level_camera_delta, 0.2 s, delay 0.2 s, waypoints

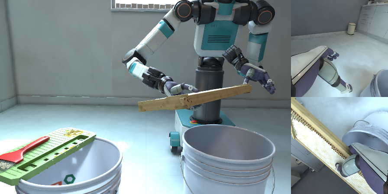R 170 172 773, 67 -40 -62, 17 90 -40, 22, tips 17 45 119, 21 83 123, 4 80 126, -13 78 120, -28 78 107. L 500 208 1036, -12 75 -65, -98 0 19, 93, tips 15 10 122, 21 -103 119, 4 -105 123, -13 -106 119, -28 -102 98. Camera 705, 0 24 97, 100 -2 0

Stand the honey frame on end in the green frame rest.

R456460504480531497486t500525483i500488500m500470491r500492499 L500500501500500500500
